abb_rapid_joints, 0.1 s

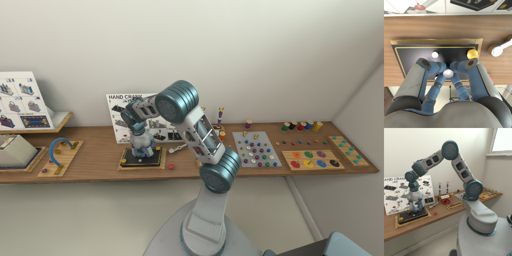R joints 64 -78 30 100 0 50 -169, 525 -50 69, 0 0 -100, -100 -5 0, 19, tips 0 -19 157, 20 0 157, 0 20 157, -19 0 157. Torso joints 568. Base. Head -43 45. Camera 0 107 742, 52 -48 -71, -68 -73 0
MoveAbsJ [64.0,-78.3,30.3,99.7,0.1,50.2,-168.6], vmax, fine, tool0;
g_MoveTo 19.4;
Set_thumb [0.0,-18.7,156.8];
Set_index [19.6,0.0,157.0];
Set_middle [0.0,19.7,156.7];
Set_ring [-19.0,0.0,156.8];
Set_torso [567.6];
Set_base [0.0,0.0,0.0];
Set_head [-43.1,45.0];

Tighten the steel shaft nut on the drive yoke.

MoveAbsJ [63.7,-77.7,29.9,100.5,-0.4,49.4,-157.5], vmax, fine, tool0;
g_MoveTo 3.4;
Set_thumb [0.0,5.2,142.3];
Set_index [-14.3,0.0,133.5];
Set_middle [0.0,-14.1,134.1];
Set_ring [13.8,0.0,133.4];
